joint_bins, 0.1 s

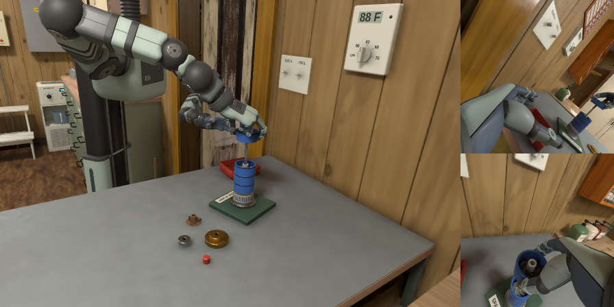R joints 135 56 34 102 21 -11 -32, 557 -244 226, -2 50 -87, 100 4 0, 51, tips 13 8 105, 20 72 105, 5 72 105, -8 37 46. L joints 15 53 92 131 -56 8 -73, 369 60 132, 40 -92 -3, -92 -40 -1, 80, tips 12 7 104, 18 -86 105, 3 -85 105, -10 -86 102. Torso joints 807. Base. Camera 752 -984 470, -29 88 -37, 95 32 4

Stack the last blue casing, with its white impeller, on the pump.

125 128 127 128 126 130 127 117 128 128 128 128 128 128 128 128 128 128 128 128 128 128 128 128 128 128 128 251 128 128 128 128 128 128 128 128 128 128 128 128 128 128 128 128
